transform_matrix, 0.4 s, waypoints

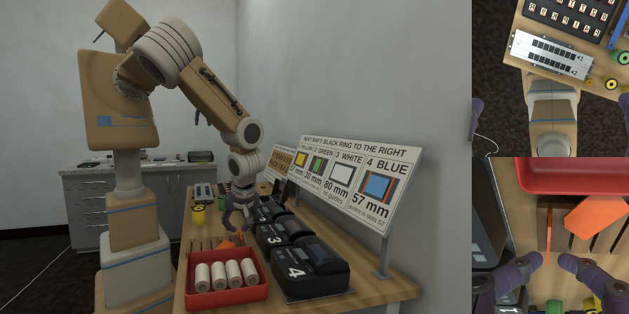R 227 -501 65, 19 40 -90, -91 42 0, 14, tips 0 -15 146, 0 15 147. L 347 -4 363, 0 0 -100, 0 -100 0, 126, tips 0 75 146, 0 -74 147. Base. Camera -91 -974 367, 54 83 -16, 84 -55 -1
right matrix: -0.372 -0.910 0.185 0.227 -0.819 0.415 0.397 -0.501 -0.438 -0.004 -0.899 0.065; gripper: 0.014; thumb: 0.000 -0.015 0.146; index: 0.000 0.015 0.147
left matrix: 1.000 0.000 -0.001 0.347 0.000 -1.000 0.001 -0.004 -0.001 -0.001 -1.000 0.363; gripper: 0.126; thumb: 0.000 0.075 0.146; index: 0.000 -0.074 0.147
base: 0.000 0.000 0.000

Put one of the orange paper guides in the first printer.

right matrix: -0.382 -0.906 0.184 0.228 -0.817 0.424 0.392 -0.502 -0.433 -0.001 -0.902 0.052; gripper: 0.000; thumb: 0.000 -0.005 0.146; index: 0.000 0.005 0.147
left matrix: 1.000 0.000 -0.002 0.347 0.000 -1.000 0.001 -0.004 -0.002 -0.001 -1.000 0.363
